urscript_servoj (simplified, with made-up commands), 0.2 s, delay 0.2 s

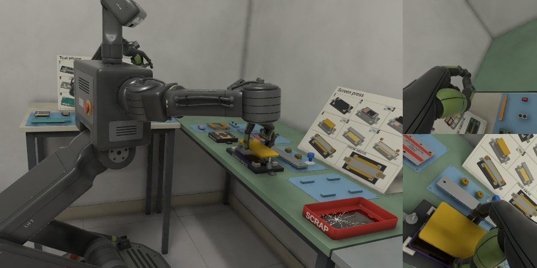R joints 106 61 -104 125 59 -78 81, 463 -243 58, 1 0 -100, 98 -22 1, 69, tips 15 6 124, 24 89 125, 7 90 125, -10 42 56, -22 42 51. L joints 1 69 56 134 62 -108 36, 327 468 230, 31 15 -94, -85 -39 -34, 0, tips 33 -78 94, 29 -110 121, 5 -40 64, -10 -37 59, -22 -38 55. Torso joints 232. Base. Camera -331 -1019 403, 55 78 -28, 83 -55 8
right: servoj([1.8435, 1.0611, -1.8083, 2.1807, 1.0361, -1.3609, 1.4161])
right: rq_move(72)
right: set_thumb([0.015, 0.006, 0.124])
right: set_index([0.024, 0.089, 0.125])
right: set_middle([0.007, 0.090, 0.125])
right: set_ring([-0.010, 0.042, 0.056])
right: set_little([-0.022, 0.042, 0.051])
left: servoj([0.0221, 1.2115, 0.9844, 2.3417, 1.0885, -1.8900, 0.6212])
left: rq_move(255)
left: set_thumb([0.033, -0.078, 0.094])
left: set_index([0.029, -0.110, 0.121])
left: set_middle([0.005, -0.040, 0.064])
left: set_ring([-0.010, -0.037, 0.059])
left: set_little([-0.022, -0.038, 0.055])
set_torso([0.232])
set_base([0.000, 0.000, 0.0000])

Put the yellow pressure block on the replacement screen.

right: servoj([1.8180, 1.0437, -1.8261, 2.2187, 0.9780, -1.3905, 1.4660])
right: rq_move(112)
right: set_thumb([0.016, 0.024, 0.123])
right: set_index([0.023, 0.080, 0.125])
right: set_middle([0.006, 0.079, 0.124])
right: set_ring([-0.010, 0.042, 0.057])
right: set_little([-0.021, 0.041, 0.052])
left: set_thumb([0.033, -0.078, 0.095])
left: set_ring([-0.010, -0.037, 0.058])
set_base([0.000, 0.000, 0.0002])
